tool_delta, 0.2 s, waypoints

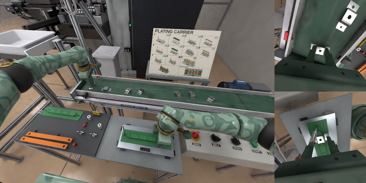R 114 524 181, 0 100 0, -16 0 -99, 45. L -312 457 513, 0 100 0, 8 0 -100, 29. Base. Head 9 46. Camera 1374, 0 72 70, 100 0 0

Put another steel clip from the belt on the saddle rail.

R503492450500500498500 L500500500500500500490 B500500500
